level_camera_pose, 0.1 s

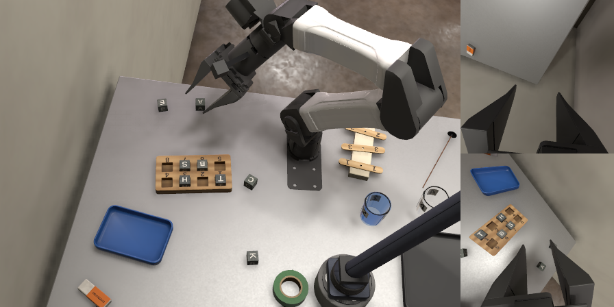R -32 837 655, -67 73 -17, -68 -49 55, 46. L -102 844 20, -57 81 18, -6 18 -98, 75. Camera 973, 3 84 54, 100 -3 0
R492709414433573483432451555046 L475711255443581518494518402075

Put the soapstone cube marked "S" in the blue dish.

R491709411433573484426439529039
